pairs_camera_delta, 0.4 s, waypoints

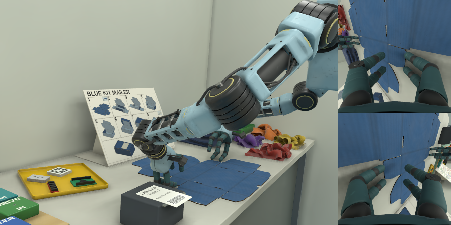R 189 169 1388, -43 76 -50, -32 -64 -70, 40, tips 18 -28 131, 19 28 131, -19 28 131, -19 -28 131. L 12 202 1101, 33 63 70, -42 77 -49, 39, tips 18 28 131, 19 -27 131, -19 -28 131, -19 27 131. Base. Camera 392, 6 -99 -15

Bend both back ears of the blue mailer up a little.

R: position x=+0 y=+4 z=+1 rotation rx=+0.2 ry=+0.1 rz=-0.1 grip=+1 thumb thumb_x=+0 thumb_y=+0 thumb_z=+0 index index_x=+0 index_y=+0 index_z=+0 middle middle_x=+0 middle_y=+0 middle_z=+0 ring ring_x=+0 ring_y=+0 ring_z=+0 | L: position x=+0 y=+4 z=+0 rotation rx=-0.2 ry=+0.2 rz=+0.6 grip=+1 thumb thumb_x=+0 thumb_y=+1 thumb_z=+0 index index_x=+0 index_y=+0 index_z=+0 middle middle_x=+0 middle_y=+0 middle_z=+0 ring ring_x=+0 ring_y=+1 ring_z=+0 | base forward=+0 left=+0 turn_left=+0.0
